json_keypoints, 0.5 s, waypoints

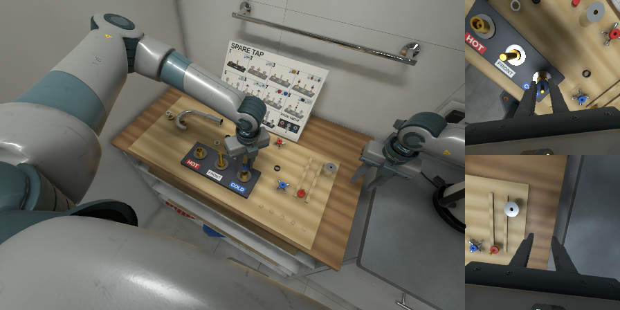R 571 -232 114, 0 0 -100, -10 -99 0, 42. L 481 144 96, 0 0 -100, 72 -69 0, 27. Base. Head 24 56. Camera 121 28 739, 50 23 -83, 41 -91 0
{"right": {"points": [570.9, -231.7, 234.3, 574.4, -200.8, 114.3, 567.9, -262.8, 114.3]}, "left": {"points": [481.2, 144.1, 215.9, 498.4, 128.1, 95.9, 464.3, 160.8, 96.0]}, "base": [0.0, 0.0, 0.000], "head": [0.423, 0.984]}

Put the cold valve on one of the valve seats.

{"right": {"points": [571.0, -231.4, 234.5, 574.6, -200.5, 114.5, 568.0, -262.6, 114.6]}, "left": {"points": [478.0, 142.8, 209.6, 490.0, 131.2, 89.6, 465.8, 154.4, 89.6]}, "base": [0.0, 0.1, 0.000]}
